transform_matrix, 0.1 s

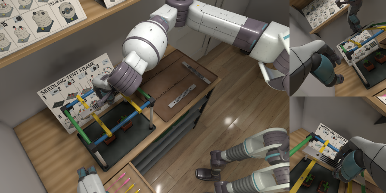R 729 -130 347, 5 -1 -100, 72 -70 5, 23, tips 21 36 153, 33 80 154, 9 80 154. L 711 200 334, 27 -33 -91, -58 70 -42, 36, tips 21 -30 153, 33 -86 155, 9 -86 154. Base. Camera 532 303 1003, 4 -57 -82, -100 -6 -1
right matrix: 0.697 0.715 0.051 0.729 0.717 -0.697 -0.014 -0.130 0.025 0.047 -0.999 0.347; gripper: 0.023; thumb: 0.021 0.036 0.153; index: 0.033 0.080 0.154; middle: 0.009 0.080 0.154
left matrix: -0.769 -0.582 0.265 0.711 -0.639 0.696 -0.328 0.200 0.006 -0.422 -0.907 0.334; gripper: 0.036; thumb: 0.021 -0.030 0.153; index: 0.033 -0.086 0.155; middle: 0.009 -0.086 0.154
base: 0.000 0.000 0.000

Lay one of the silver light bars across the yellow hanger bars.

right matrix: 0.678 0.733 0.052 0.725 0.735 -0.678 -0.013 -0.143 0.025 0.047 -0.999 0.377; gripper: 0.024; thumb: 0.021 0.036 0.152; index: 0.033 0.082 0.153; middle: 0.009 0.082 0.153
left matrix: -0.769 -0.582 0.265 0.710 -0.639 0.696 -0.328 0.200 0.006 -0.422 -0.907 0.334
